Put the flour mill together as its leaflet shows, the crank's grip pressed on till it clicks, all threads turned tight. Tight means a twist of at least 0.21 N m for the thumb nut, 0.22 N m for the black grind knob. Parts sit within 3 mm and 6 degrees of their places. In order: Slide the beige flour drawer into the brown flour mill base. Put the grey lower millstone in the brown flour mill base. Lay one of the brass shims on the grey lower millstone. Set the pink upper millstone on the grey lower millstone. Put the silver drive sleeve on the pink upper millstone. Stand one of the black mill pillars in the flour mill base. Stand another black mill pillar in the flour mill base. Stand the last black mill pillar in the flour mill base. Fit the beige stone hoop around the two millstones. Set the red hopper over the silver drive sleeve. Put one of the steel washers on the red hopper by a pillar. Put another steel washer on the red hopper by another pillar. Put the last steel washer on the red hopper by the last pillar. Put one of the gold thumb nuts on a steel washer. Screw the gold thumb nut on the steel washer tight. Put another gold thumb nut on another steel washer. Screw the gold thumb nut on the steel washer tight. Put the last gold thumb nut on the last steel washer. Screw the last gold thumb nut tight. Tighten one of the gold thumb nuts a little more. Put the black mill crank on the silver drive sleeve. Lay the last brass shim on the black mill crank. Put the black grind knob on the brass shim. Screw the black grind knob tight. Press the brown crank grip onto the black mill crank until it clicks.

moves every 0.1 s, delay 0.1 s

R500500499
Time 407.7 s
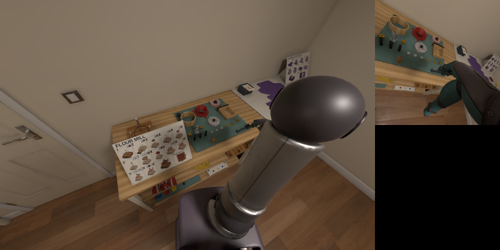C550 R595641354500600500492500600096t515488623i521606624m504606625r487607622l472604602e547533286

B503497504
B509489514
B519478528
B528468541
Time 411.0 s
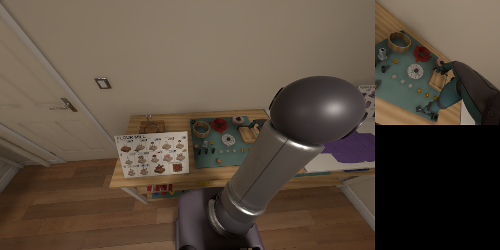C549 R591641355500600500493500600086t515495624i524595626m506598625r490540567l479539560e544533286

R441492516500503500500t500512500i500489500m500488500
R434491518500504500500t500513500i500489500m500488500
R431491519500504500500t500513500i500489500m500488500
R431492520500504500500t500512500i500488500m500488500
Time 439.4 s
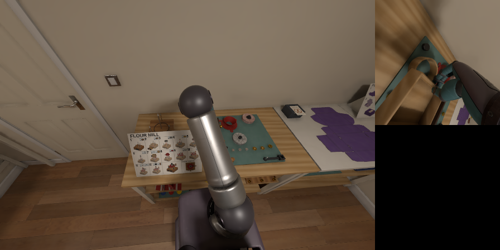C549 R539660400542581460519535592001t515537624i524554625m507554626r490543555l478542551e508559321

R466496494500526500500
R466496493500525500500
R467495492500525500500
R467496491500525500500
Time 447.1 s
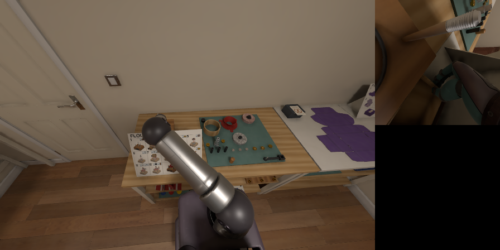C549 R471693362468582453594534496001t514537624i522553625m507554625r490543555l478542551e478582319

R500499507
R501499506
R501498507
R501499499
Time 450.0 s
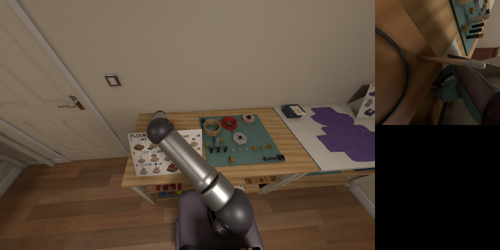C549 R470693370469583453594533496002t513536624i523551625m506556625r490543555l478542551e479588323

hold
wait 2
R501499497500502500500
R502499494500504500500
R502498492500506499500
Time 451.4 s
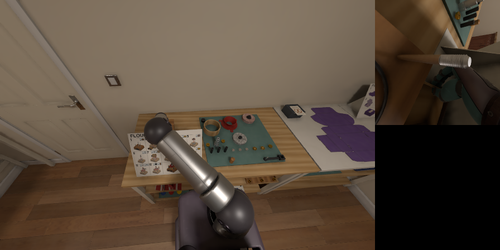C549 R471693365466585459594528481002t514537624i523552624m506555625r490543555l478542551e478585321

hold
hold
hold
R501498498501497500500
R501497499501496499500
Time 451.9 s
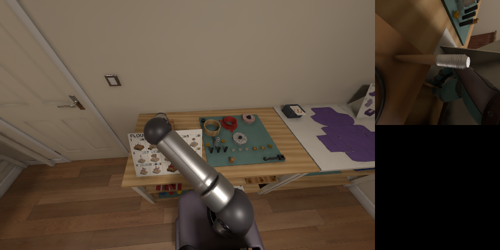C549 R471693364466585459594528480002t514537624i523552624m506555625r490543555l478542551e478585320

R501497500501496499500
R501498503501497499500
R503499504
R503499505
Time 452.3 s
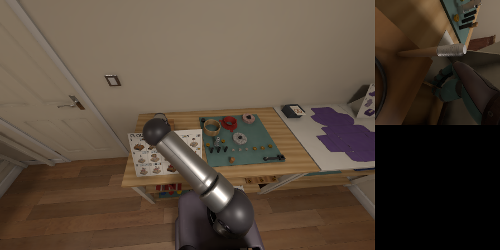C549 R471692365469586459595527485002t514537624i523552624m506555625r490543555l478542551e477585320

R503499505501501501500
R501499505501502501500
R500499506
R500499506501503501500
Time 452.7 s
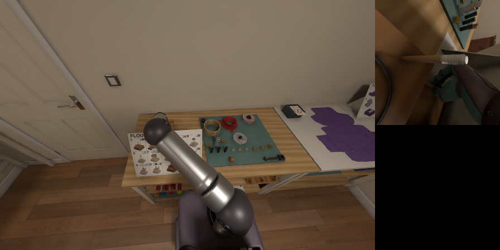C549 R471692367469586460595527484002t514537624i523552624m506555625r490543555l478542551e478586321

R500499506
R500499506i499495498m500493498
R500499506500502500500
R500499507
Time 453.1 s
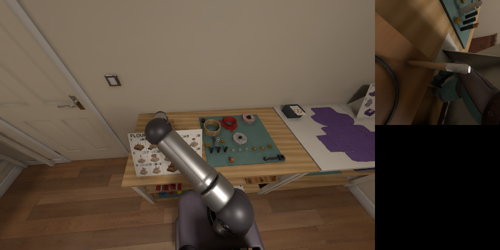C549 R471693369468586461595527483002t514537624i523552624m506555625r490543555l478542551e478586321

R499498507
R500499506
R500499506501502501500
R500499505
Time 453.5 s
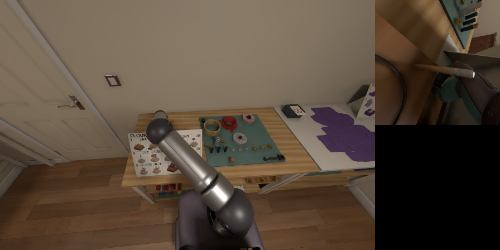C549 R470693371468586461595527482002t514537624i523552624m507555626r490543555l478542551e479588323

hold
hold
hold
hold
R501500500
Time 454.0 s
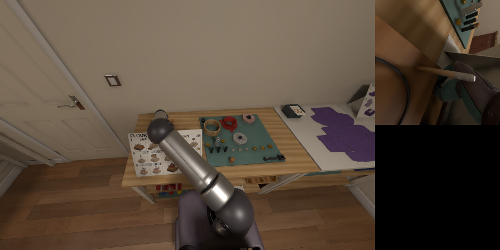C549 R470693372467586462594528481002t514537624i523552624m507555626r490543555l478542551e479589324

R501501500500500500500t503511497i500497499m499495497
Rt501504499i500499500m500498499
Rt500499500i500501500m500501500
Rt500497500i500503500m500504500
Rt500496500i500505500m500506500
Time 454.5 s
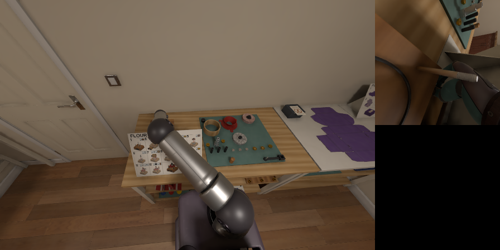C549 R470693373467587462594527481005t514534625i523553625m507555626r490543555l478542551e479589324

Rt501493500i500510501m500509500r500498504l500499504
Rt501496500l500499503
Rm500504500r500498507l501498506
Rt500501500l500500503
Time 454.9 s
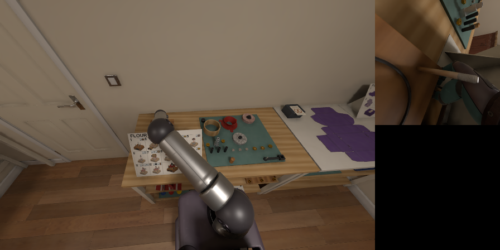C549 R470693372467586462594527481019t515529625i523562625m507564625r490542559l478541554e479589324

Rm500499500r500500502l500501503
R501500498r500500502l500500502
R501500493500498503500i500501500r500500502
R501500488501497505500
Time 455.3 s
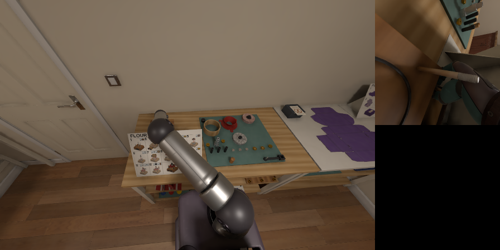C549 R470693372467586462594527481019t515530625i523563626m507564625r490541563l478540558e479589324

R502499482501495508500r500500502l501500501
R502499480501494509500l501500501
R502500482501495508500
R502500485501496506500r500499501l500499501
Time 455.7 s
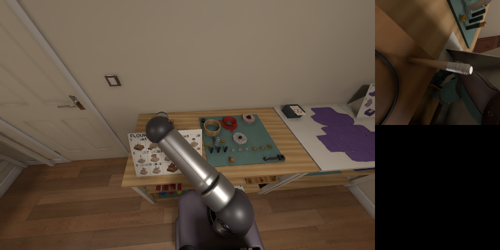C549 R470693367462584461592536486019t515530625i523564626m507564625r490541565l479540559e479584322

R501500490501497504500
hold
R501499497
Rt500506500i500495500m500495500
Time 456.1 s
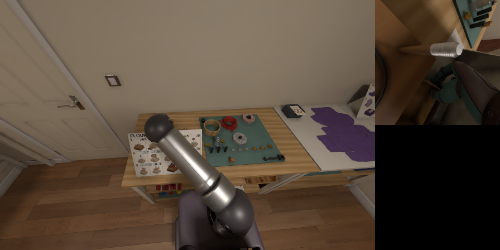C549 R470694364459582460591540489019t515530625i523564626m507564625r490540566l478539560e480580320

hold
Rt500506500i500494500m500494500
Rt500506500i500494500m500494500
Rt500505500i500494500m500494500
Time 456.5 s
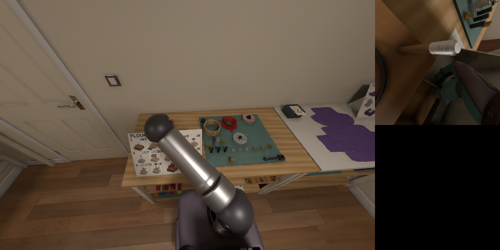C549 R470694364459582460591540489007t515536625i523558626m507558626r490540566l478539560e480580320

Rt500501500i500494500m500499500
Rt501506497i500498498m499498498
Rt502512496i499496498m499496497r500500497l501501498
Rt502517494i499495497m499494497
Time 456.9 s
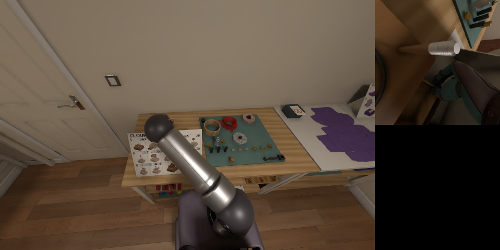C549 R470694364459582460591540489005t515536625i524556626m506556625r490540566l478539560e480580320

Rt501515495r500500497l501500497
Rt501514495r500500497l501500498
Rr500500497l500500498
Rr500500497l500500498
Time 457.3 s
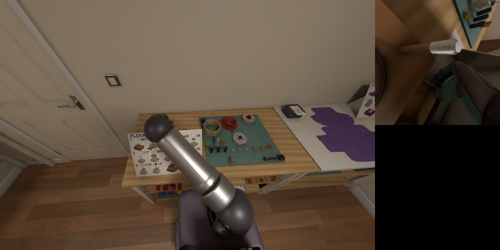C549 R470694364460582460591539489003t515538624i524556625m506556625r490540562l479540556e480580320

hold
Ri498494498r500500497l500501498
R501499501
R501499503r500501497l500501498
R501499505
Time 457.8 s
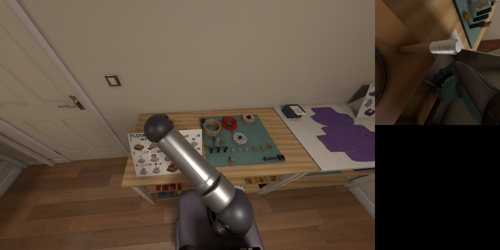C549 R470694364460582460591539489003t515538624i523556625m506556625r490540558l478541554e480580320

R501499506l500501498
R501499507
R501498507r499501499
R500498507
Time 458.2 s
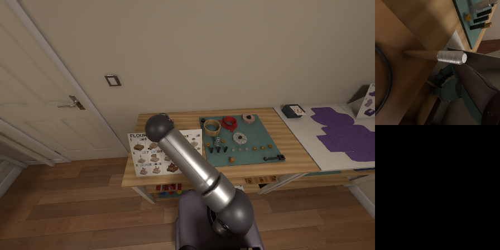C549 R470694366460582460591539489003t514538624i523556625m506556625r490541557l478541552e480581321

R500498506
R501499506r500502499
R501499506
R501499507
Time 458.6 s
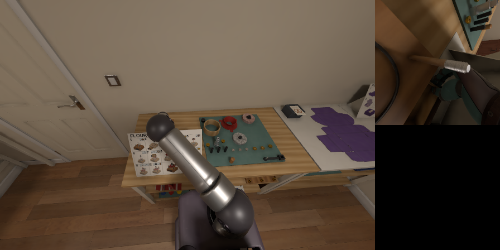C549 R470693368460582460591539489003t514538624i523556625m506556625r490542556l478542551e480582322

R501499507
R501499507
R500499507
R500499506
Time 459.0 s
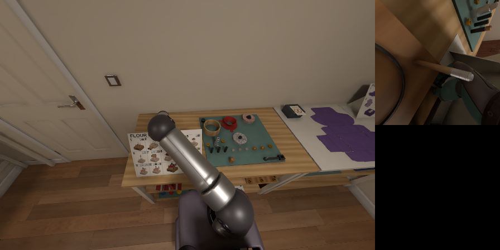C549 R470693371460582460591539489003t514538624i523556625m506556625r490543556l478542551e481584323

R500499507
R501499505
R501499503
hold
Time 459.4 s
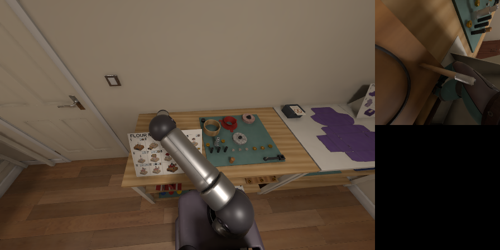C549 R469693373460582460591539489003t514538624i523556625m506556625r490543556l478542551e482585325

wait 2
Rt501510497i499495498m500495498
Rt500503499i500498499m500498499
Rt500499500i500501500m500501500
Rt500497500i500503500m500504500
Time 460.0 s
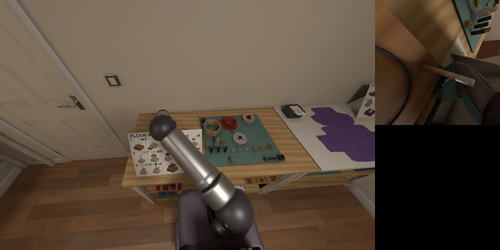C549 R469693373460582460591539489003t514537624i523556625m506556625r490543556l478542551e482585325

Rt500496500i500505500m500506500
Rt501493500i500508500m500508500r500498504l501498502
Rt501495500i500506500m500505500r500499503l500499503
R501499499r500498507l501498506
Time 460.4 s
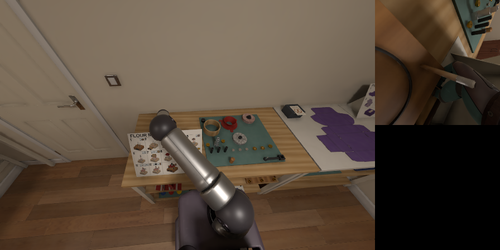C549 R469693373459582460591540489013t514533625i523561625m506561625r490542556l478541552e482585325

R501498499r500499504
R501491499500502501500i501500500l500500503
R501483498500503501500r500500502l500500502
R500477498500504502500m501500500r500500502l500500502
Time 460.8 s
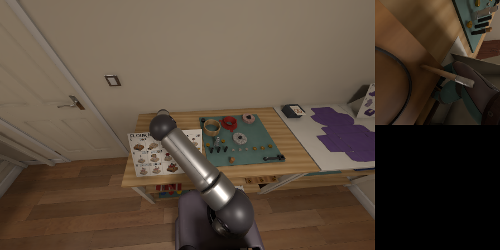C549 R469693373459582460591540489019t515530624i523564625m506564625r490540562l479539557e482585325

R499475496500505502500r500500502
R497478491500507502500r500500502
R496482485500508503500r500500502
R494488479499509503500
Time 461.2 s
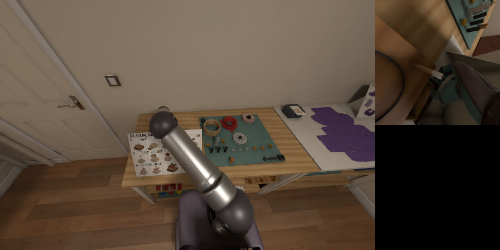C549 R468685373455581463589542484019t515529624i524564625m507564625r490540565l478539559e483579323

R493493476500510504500e498483486
R492498475500511504500
R492503477501511504500
R492509483502510504500
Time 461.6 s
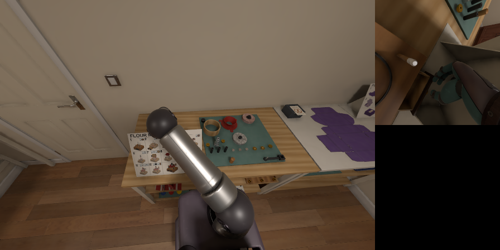C549 R466683366448580468585545474019t515529624i524564625m507564625r490540566l478539559e483573319

R492514489503509503500
R493515495504508503500
R494514497504507503500
R496509498
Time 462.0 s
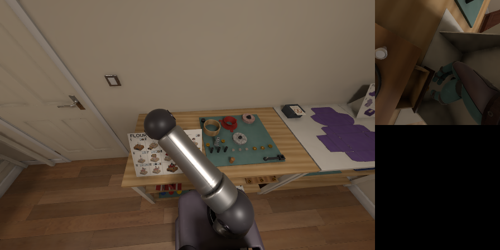C549 R463686362442578476581549467019t515529624i524564625m507564625r490540566l478539559e482571317

hold
R500501499500501500500
R501500499
hold
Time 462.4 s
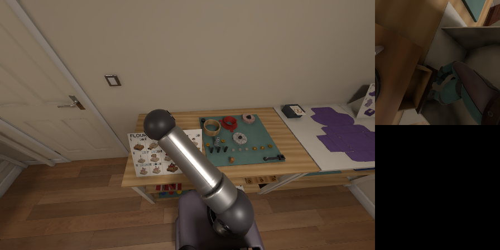C549 R461689362440578480578551464019t515529624i524564625m507564625r490540566l478539559e482572317

hold
R502500499501498500500
R502501500501495499500
R503503501502492498500
R504504501502490497500
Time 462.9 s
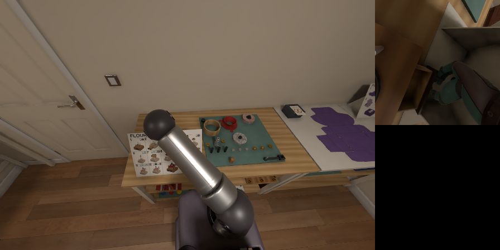C549 R462689362441578480579551466019t515529624i524564625m507564625r490540566l478539559e482572317

R504504502502490497500
R503502503503492498500
R502501505504495498500
R501500506504498499500
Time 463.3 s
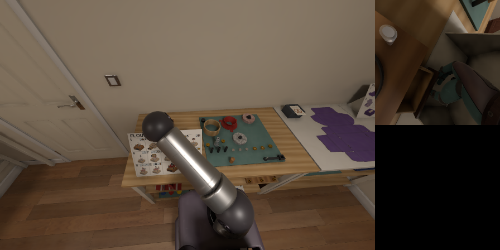C549 R463691363446580475584549476020t515529624i524564625m507564625r490540566l478539559e480574316

R501499506504499500500
R501499506504500500500i499500500
R501499506504500500500t501500500
R500499506504500500500
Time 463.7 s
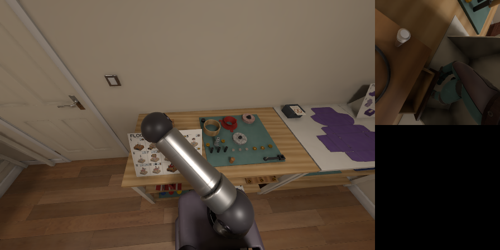C549 R463691365447582478584549479019t514530624i524564625m507564625r490540566l478539559e480574316

R500499506t502500500
R500499506503500500500
R500499507504500500500t502500500i501499500
R501499506504499500500t502500500
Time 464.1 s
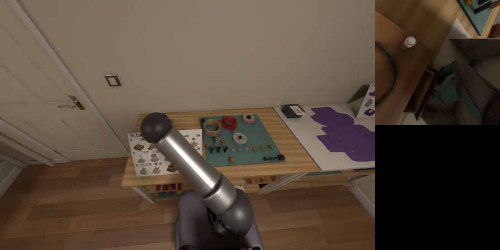C549 R462691367447582481585550481019t514530624i523564625m507564625r490540566l478539559e480574315

R501499506504499500500
R500499506504500500500
R500499507504500500500
R500499507504500500500
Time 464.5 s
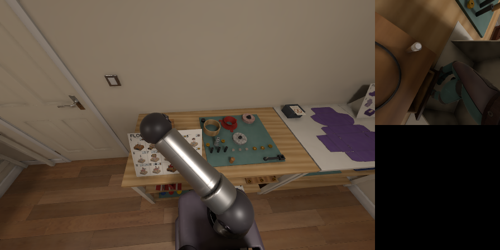C549 R462691370447583484585551484018t515530624i524563625m507564625r490540566l478539559e479573315

R500499506503500500500i500501500
R501499506503500500500t501499500
R501499506504500501500
R501499506504500501500
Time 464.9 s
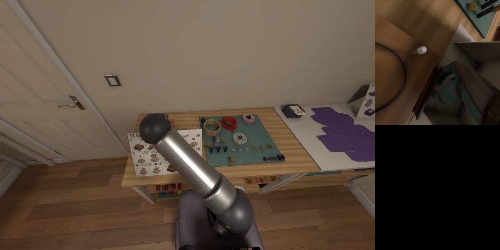C549 R462691372447584487585551486019t515530624i524564625m507564625r490540566l478539559e479574314

R501499506504500500500
R500499507504500500500
R500499507504499500500i500499500
R500499507504499500500
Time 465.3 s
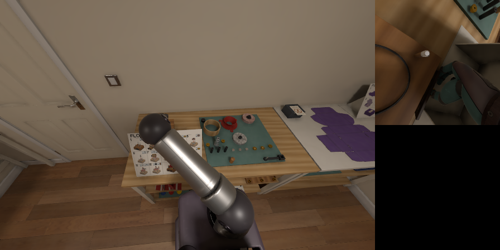C549 R462691374447584491585552488020t515530624i524564625m507564625r490540566l478539559e478574314

R501499506503499500500
R501499506503500500500
R501499505503500500500t500500501
Rt499500500
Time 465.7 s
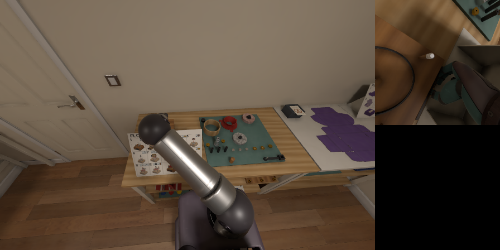C549 R462691376447585493585552491019t516530624i524564625m507564625r490540566l478539559e478574314

hold
hold
hold
R499498500500503500500
R497498499501506501500
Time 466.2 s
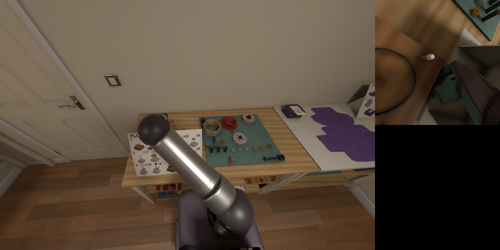C548 R462691377447585495585552491019t515530624i523564625m507564625r490540566l478539559e478574314

R495498498501509501500
R494499497501510501500
R494499497500511500500
R494499498500511500500
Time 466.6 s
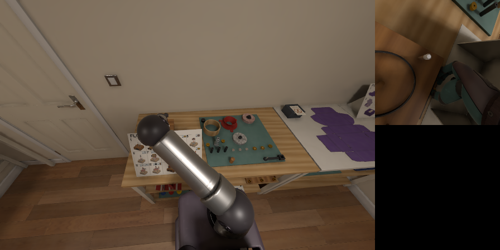C549 R460691377446584500583553485019t515530624i524564625m507564625r490540566l478539559e477574313

R495499499500510500500
R496500499500508500500
Rt502499501
hold
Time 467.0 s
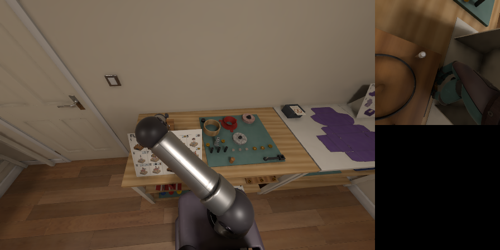C549 R458690377447584506581553475018t514531624i524563625m507564625r490540566l478539559e476575312

R500499499500501500500
hold
Rt503498500
hold
Rt503498500
R502499500t503498501
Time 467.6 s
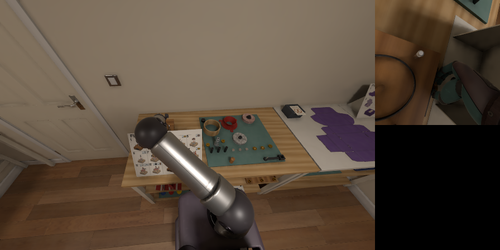C549 R458691377447585507581553473018t514531624i524563625m507564625r490540566l478539559e476575311

R503499500
R504499499t504497501
R505497497
R510494496499499500500
R519489497498497499500
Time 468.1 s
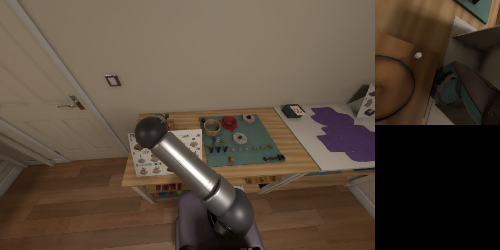C549 R459690376447585507581553473020t515529625i524563625m507564625r490540566l478539559e476574311

R527484498496495498500
R533481498495493497500t501500500
R536479499495492496500t498501499e510488503
R538477502496491496500t497502499e510488502
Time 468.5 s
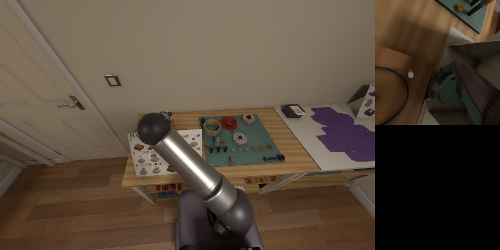C549 R467686376449586501583550476021t518528625i524563625m507564625r490540566l478539559e479571312

R541475506497490494500
R543473511499489493500
R545471514500489492500
R544471516502489491500
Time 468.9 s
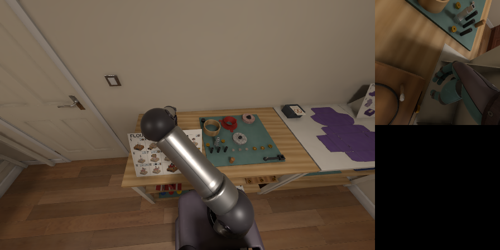C549 R480678378455589493589544484019t515529624i524563625m507564625r490540566l478539559e482566312

R541473516502490491500
R534478513502491492500
R524485510
R513492505
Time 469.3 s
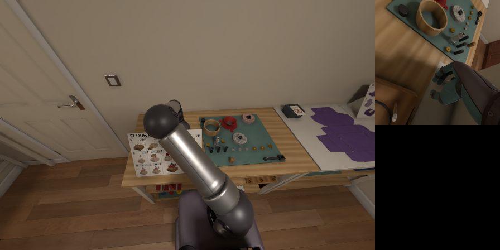C549 R493670383464593490593536495019t515530624i524563625m507564625r490540566l478539559e485563312

hold
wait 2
R501499499i500501500
R501499499500499500500t500496501i500507501m499497498
Rt500483503i498520503m498485486
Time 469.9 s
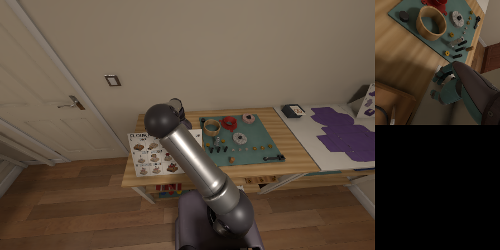C549 R495669384466593490594534497019t515530624i524564625m507564625r490540566l478539559e486563312

Rt500469501i495532501m499479468
Rt500464498i495533498m500486460
Rt500473496i494523495m501494465
Ri495511497m501500481
